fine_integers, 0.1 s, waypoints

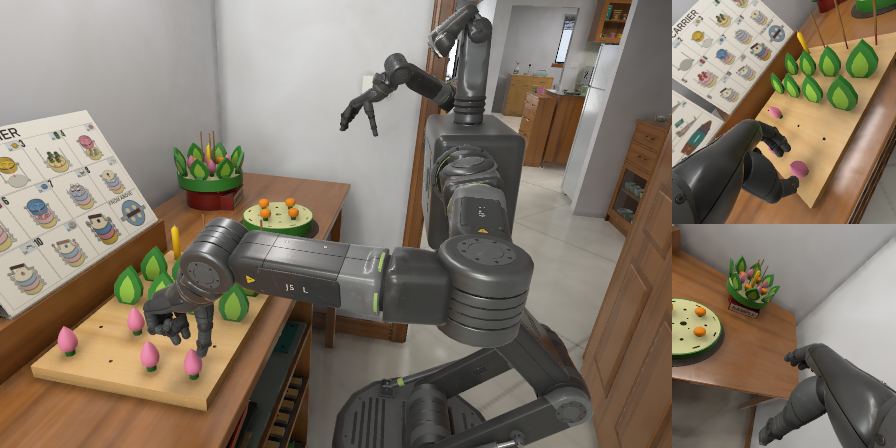R 282 -411 274, 1 0 -100, 93 -37 1, 96, tips 15 -12 123, 21 106 124, 4 106 125, -13 107 122, -28 104 102. L 457 462 95, 0 0 -100, -87 49 0, 36, tips 15 -21 125, 24 -72 125, 6 -73 126, -10 -40 66, -22 -40 59. Base. Camera 186 954 536, 10 -91 -40, -99 -13 5
28209,-41143,27362,25929,17677,64,9600,1495,-1205,12306,2111,10566,12424,395,10633,12532,-1254,10669,12162,-2814,10436,10223,45703,46212,9540,-15785,27154,79,3635,1519,-2122,12453,2383,-7241,12528,649,-7272,12580,-1029,-4024,6589,-2160,-3952,5937,0,0,0

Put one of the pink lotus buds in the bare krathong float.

28222,-41184,27343,25797,17875,14,9600,1492,-1200,12307,2112,10562,12425,393,10631,12533,-1256,10666,12164,-2815,10434,10224,45696,46269,6135,-15788,27154,76,3508,1526,-2261,12454,2382,-7093,12527,648,-7075,12529,-1034,-4035,6530,-2136,-3953,5951,5,-76,6
